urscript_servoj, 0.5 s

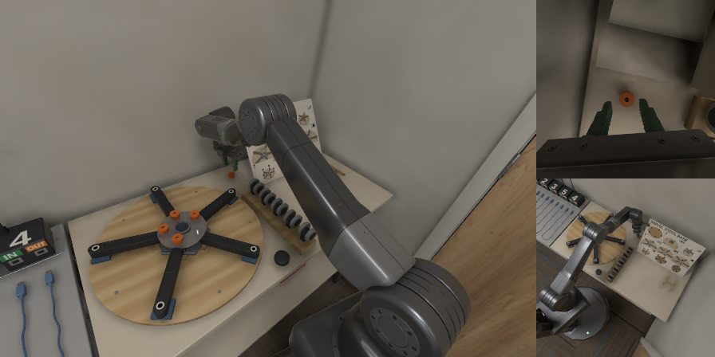R joints -11 77 31 -10 69 74, 820 43 51, 9 -15 -99, -86 -51 0, 42. Torso joints 462. Base. Camera 14 311 641, 69 -39 -61, -43 -90 9
servoj([-0.1885, 1.3363, 0.5415, -0.1719, 1.2050, 1.2854])
rq_move(158)
set_torso([0.462])
set_base([0.000, 0.000, 0.0000])

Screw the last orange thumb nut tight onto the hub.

servoj([-0.1896, 1.3505, 0.5418, -0.1809, 1.1877, 1.2924])
set_base([0.000, 0.000, -0.0001])
